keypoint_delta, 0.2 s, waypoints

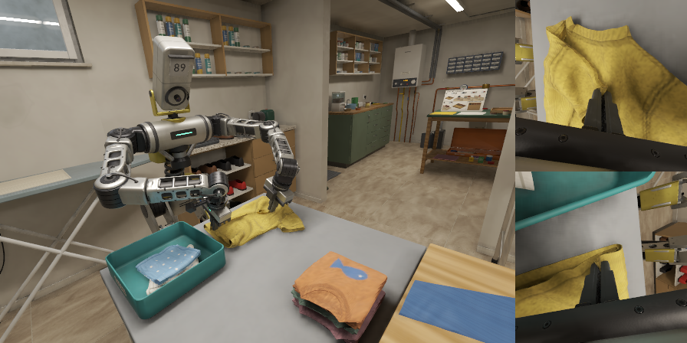R -187 438 740, -24 90 37, -60 -44 67, 2. L 24 434 838, -28 90 34, 58 44 -68, 3. Base. Camera 460, -2 31 95, 100 7 0

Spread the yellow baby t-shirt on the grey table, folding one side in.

R500500500497498503503502497 L501500499506503493494495507 B500500500
